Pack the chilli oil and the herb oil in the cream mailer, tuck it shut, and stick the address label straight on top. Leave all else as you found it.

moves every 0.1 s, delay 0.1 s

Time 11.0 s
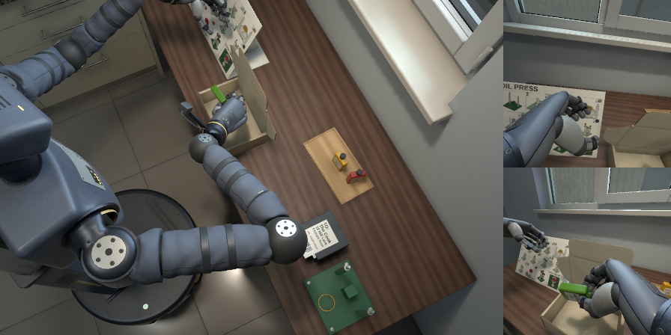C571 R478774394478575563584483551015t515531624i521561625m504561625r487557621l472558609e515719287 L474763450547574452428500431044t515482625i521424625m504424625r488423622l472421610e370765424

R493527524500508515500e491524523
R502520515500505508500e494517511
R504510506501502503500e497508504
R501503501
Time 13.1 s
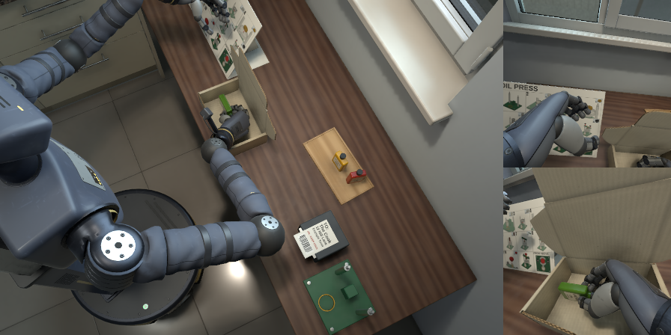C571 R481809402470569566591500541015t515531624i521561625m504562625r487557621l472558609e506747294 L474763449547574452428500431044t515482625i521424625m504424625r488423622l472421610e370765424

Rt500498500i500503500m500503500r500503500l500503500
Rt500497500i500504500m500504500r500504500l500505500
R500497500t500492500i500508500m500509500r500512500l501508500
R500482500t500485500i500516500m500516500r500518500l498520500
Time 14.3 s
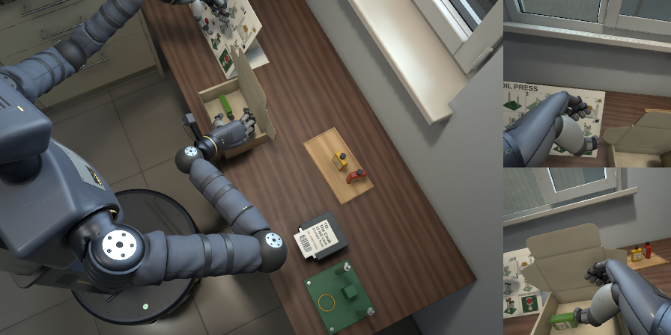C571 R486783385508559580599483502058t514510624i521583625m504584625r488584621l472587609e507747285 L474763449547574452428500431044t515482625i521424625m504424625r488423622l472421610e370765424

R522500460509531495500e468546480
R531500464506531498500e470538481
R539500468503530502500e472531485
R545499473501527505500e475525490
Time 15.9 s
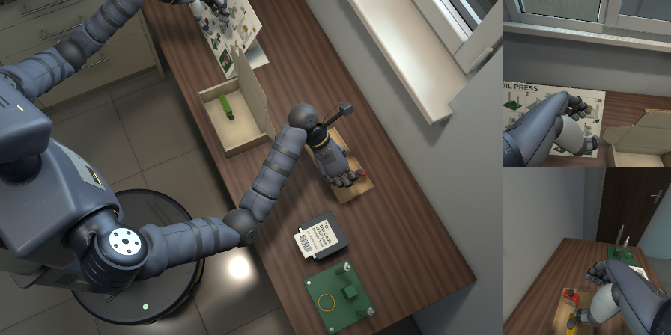C571 R565781348551585515528500404058t514510624i521583625m504584625r488584621l472587609e491764302 L474763450547574452428500431044t515482625i521424625m504424625r488423622l472421610e370765424

R515518498499504503500
R505513500
R502504500
hold
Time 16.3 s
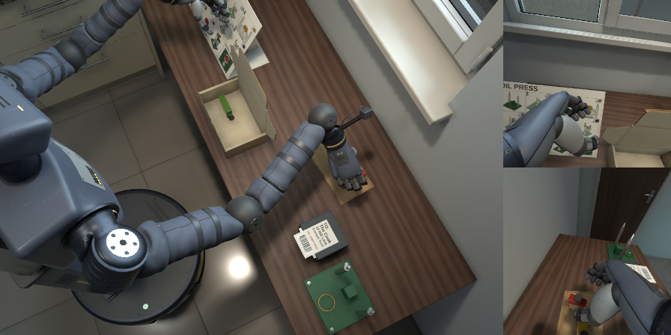C571 R574788347546589509520500402058t514510624i521583625m504584625r488584621l472587609e494758308 L474763449547574452428500431044t515482625i521424625m504424625r488423622l472421610e370765424

hold
R502507500t501505500i500496500m500496500r500496500l500494500
R503515501t501513500i500488500m500488500r500488500l500487500
R504519502i500488500m500488500r500488500l500487500
R504519502t500511500i500488500m500488500r500488500l500487500
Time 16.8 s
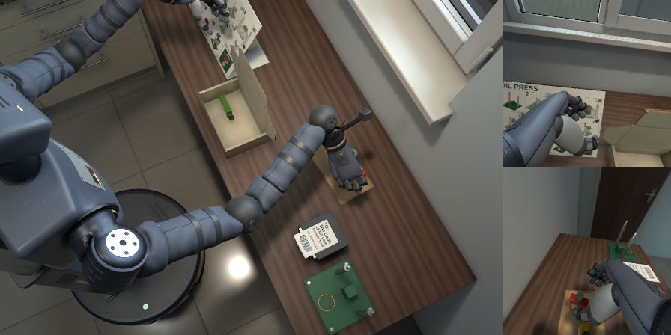C571 R574791347546588509520500402048t515515624i521578625m504579625r488579622l472580609e494758309 L474763449547574452428500431044t515482625i521424625m504424625r488423622l472421610e370765424

R504519501t500509500i500488500m500488500r500488500l500488500
R504519501t500509500i500492500m500489500r500490500l500495500
R503516501t500505500i500494500m500494500r500495500l501496500
R502513500t500504500i500497500m500497500r500498500
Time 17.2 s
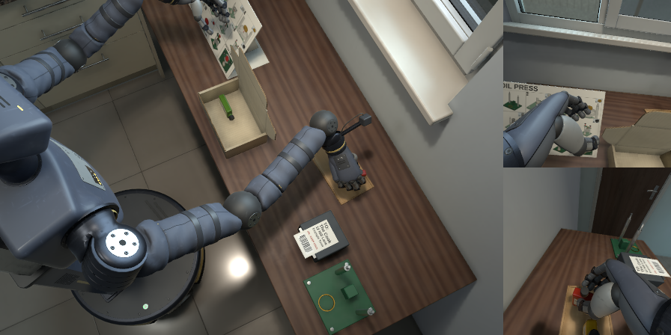C571 R576799348546588509520500402020t515528624i521563626m504563626r488563622l472565609e493757311 L474763449547574452428500431044t515482625i521424625m504424625r488423622l472421610e370765424

R502510500t500502499i500498499m500499499r500494500l500493500
R502506500t500508498i500496499m500498499
R501503500t501512496i500494498m500497498r500498499
Rt500513496r500498499
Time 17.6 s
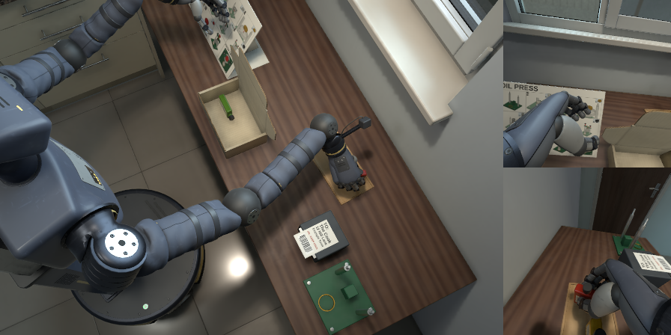C571 R577803348546588509520500402016t516529624i521561625m504561625r488559622l472559609e492756313 L474763449547574452428500431044t515482625i521424625m504424625r488423622l472421610e370765424

hold
R500502500r500499500
Rr500498499
hold
R500500500
R500486500r500499500
R499471500e506499491
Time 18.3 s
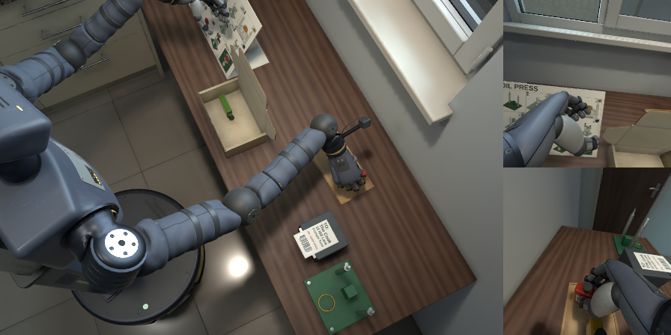C571 R577803348546588509520500402015t516531624i521561625m504560625r487559621l472558609e492756313 L474763449547574452428500431044t515482625i521424625m504424625r488423622l472421610e370765424

R491460500498496499500e506505484
R480459501496490499500
R467468503493483499500t499511497i499493498r501497499
R456480504490477498500
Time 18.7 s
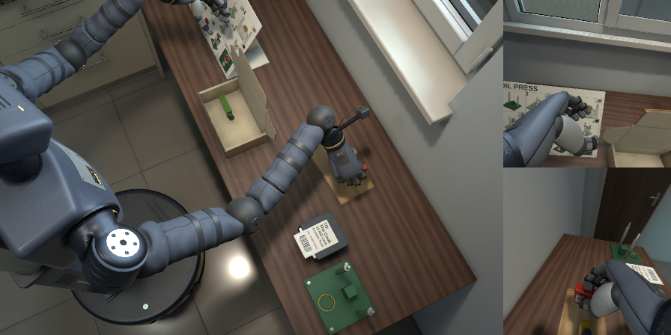C571 R573788349546588510527497404015t516531624i521561625m503561625r487559622l472558609e494759307 L474763449546574451428500431044t515482625i521424625m504424625r488423622l472421610e370765424

R449490504489474497500
R447495504488473497500
R448497504488472498500e495513466
R448499505488472498500e497508468
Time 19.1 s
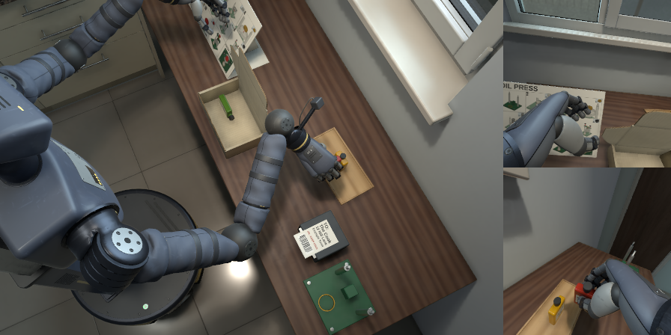C571 R552782351545588513560481422015t516531624i520561625m503560625r488559622l472558609e490770292 L474763449546574451428500431044t515482625i521424625m504424625r488423622l472421610e370765424

R448500505488473498500e497506472
R449501505488473498500e498504476
R452501506488472497500e500501479
R455501507488472497500e501499483
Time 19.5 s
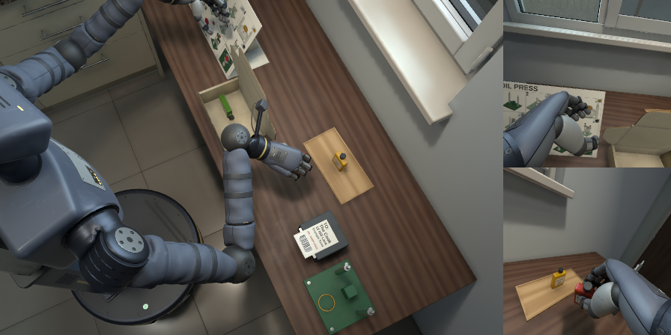C571 R530782353542589515584467457015t516531624i520561625m503560625r488559622l472558609e489772280 L474763450547574452428500431044t515482625i521424625m504424625r488423622l472421610e370765424

R458501508488473496500e502497487
R461501509487473496500e504495490
R464501510487473495500e506494493
R467500511488473495500e507493495
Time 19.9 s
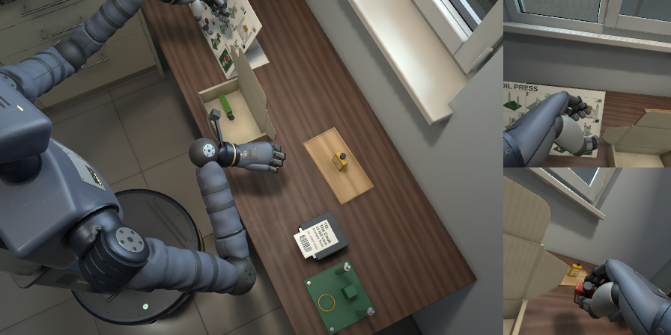C571 R511782356541590515591458502015t516531624i520561625m503560625r488559622l472558609e490771273 L474763449547574452428500431044t515482625i521424625m504424625r488423622l472421610e370765424

R472500512487474495500e508492497
R474501513487474494500e508491498
R477501513487474493500e510489499
R480501513487474493500t498511497m501498500r500498499
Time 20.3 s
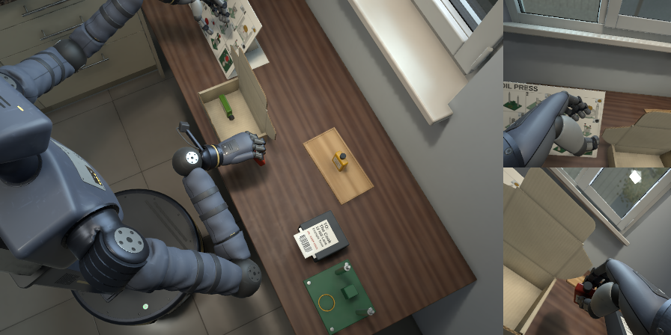C571 R498782362543589515577455545015t516531624i520561625m503560625r488559622l472558609e493768272 L474763449547574452428500431044t515482625i521424625m504424625r488423622l472421610e370765424

R483500515488474493500
R485500515488474493500
R488500515487474492500
R490501516487475491500e515481505
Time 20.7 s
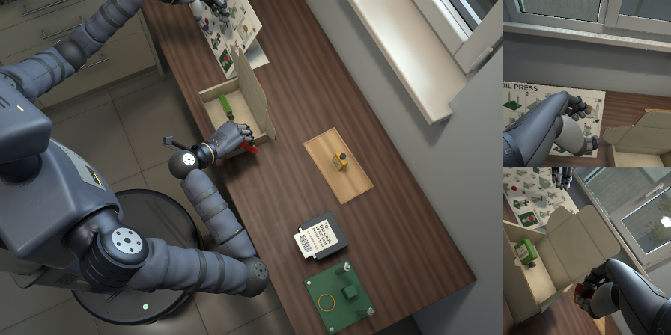C571 R490783368547587515547460579015t515531624i520561625m504561625r488559622l472558609e498762273 L474763449547574452428500431044t515482625i521424625m504424625r488423622l472421610e370765424

R492501517488475491500
R492501517488474491500
R492501516488474492500t498510497i500494498
R493501516488475492500
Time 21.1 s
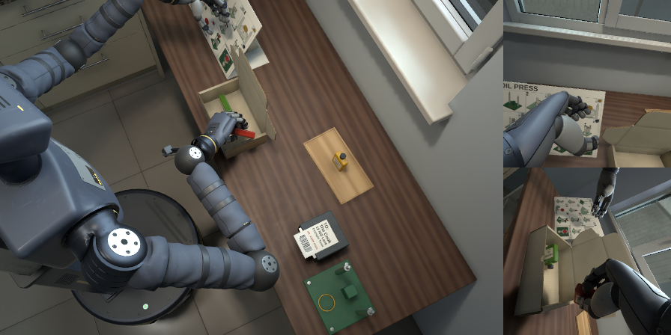C571 R486783376553583518507474596015t515531624i520561625m504561625r488559622l472558609e504754276 L474763450547574452428500431044t515482625i521424625m504424625r488423622l472421610e370765424

R493502517487475491500
R495503517488476491500t499510497i500495498e511476517
R501507514492482494500
R506509510495489497500
